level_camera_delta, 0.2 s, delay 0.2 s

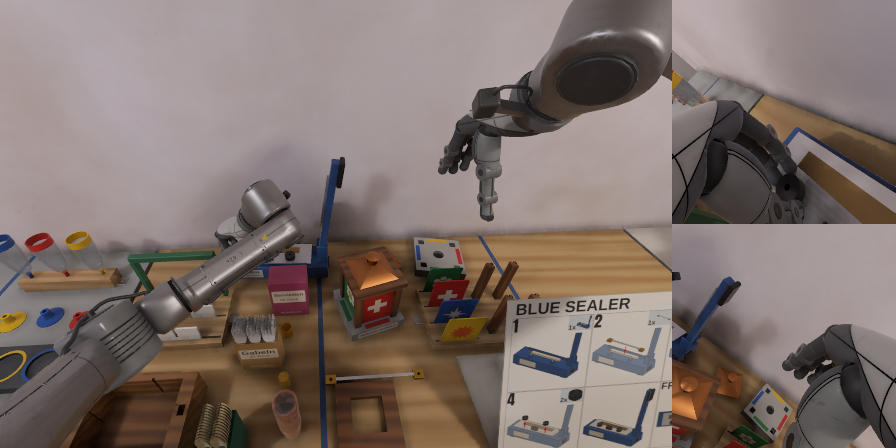R 191 258 389, 0 100 0, -10 0 100, 104, tips 9 -10 133, 25 112 135, 7 113 135, -11 113 131. L -241 582 566, 0 100 0, 93 0 -35, 23, tips 15 -31 134, 25 -72 135, 6 -69 135, -11 -44 62. Base. Head -6 40. Camera 668, 0 65 76, 100 0 0

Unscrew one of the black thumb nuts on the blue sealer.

R501500500 L500500500500532500506t500503500i500499500m500495500r500500503 B500500500
